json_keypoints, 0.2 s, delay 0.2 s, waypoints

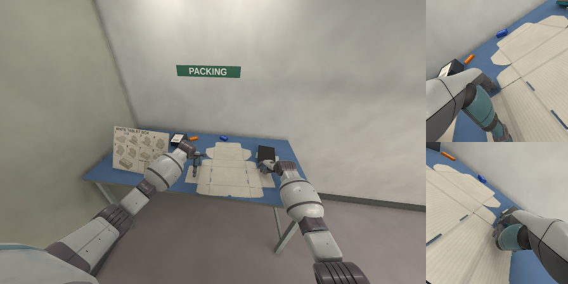R 868 -127 802, 11 3 -99, 95 29 12, 0, tips 45 96 117, 40 137 149, 7 50 80. L 773 338 828, -11 -3 -99, -97 -21 12, 119, tips 21 14 152, 30 -130 154, 6 -129 154. Base. Head 17 36. Camera 129 24 1551, 78 23 -58, 29 -96 0
{"right": {"points": [854.5, -131.1, 921.5, 858.3, -129.9, 801.2, 877.3, -124.1, 803.5], "thumb": [44.6, 96.1, 117.1], "index": [40.1, 137.1, 149.4], "middle": [7.4, 50.2, 79.8]}, "left": {"points": [786.7, 341.7, 946.9, 705.8, 323.7, 835.6, 840.7, 353.3, 819.7], "thumb": [21.4, 13.5, 151.9], "index": [29.9, -129.6, 153.6], "middle": [5.7, -129.2, 154.0]}, "base": [0.0, 0.0, 0.000], "head": [0.289, 0.620]}

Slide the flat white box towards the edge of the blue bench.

{"right": {"points": [855.8, -130.8, 918.7, 859.0, -129.9, 798.4, 878.1, -124.3, 800.6], "thumb": [44.6, 96.0, 117.1], "index": [40.0, 134.9, 150.0], "middle": [7.5, 50.2, 79.7]}, "left": {"points": [787.0, 342.0, 940.0, 705.1, 323.7, 829.6, 840.0, 352.6, 812.2], "middle": [5.7, -131.2, 155.0]}, "base": [0.2, 0.3, 0.000], "head": [0.282, 0.622]}
